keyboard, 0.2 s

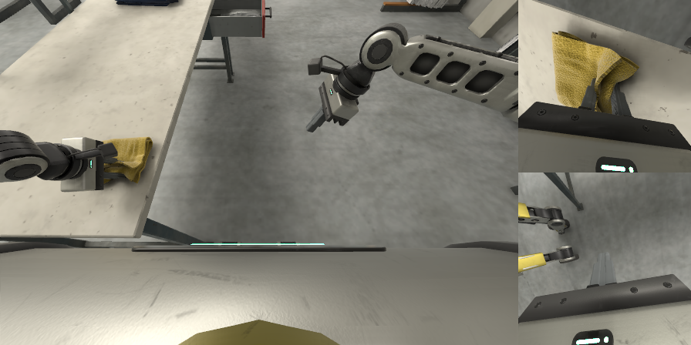R 144 358 333, -34 94 1, 1 0 100, 0. L -381 409 228, -3 92 40, 7 40 -91, 23. Base. Head 0 62. Camera 1230, 0 88 47, 100 0 0

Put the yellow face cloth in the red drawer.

L> w1 i2 x3
